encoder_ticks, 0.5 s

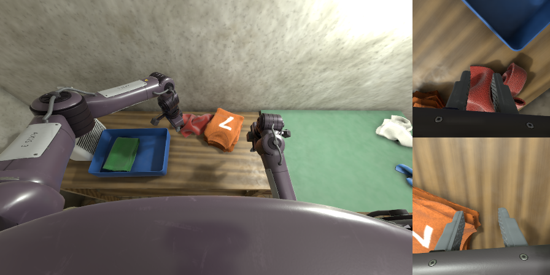R joints -5 4 -7 111 14 -97 -96, 444 -213 152, 14 0 -99, -99 0 -14, 44. L joints 72 23 -96 63 -70 -13 78, 563 155 118, 6 4 -100, 77 63 7, 28. Torso joints 846. Base. Head 0 60. Camera 123 -3 780, 50 0 -87, 0 -100 0
1986,2092,1965,3310,2210,942,956,44,2868,2310,957,2762,1257,1901,2939,28,846,0,0,2048,2047,2731

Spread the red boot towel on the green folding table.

1987,2095,1958,3310,2211,941,963,44,2867,2314,958,2764,1259,1902,2936,28,846,-2,-42,2050,2048,2731
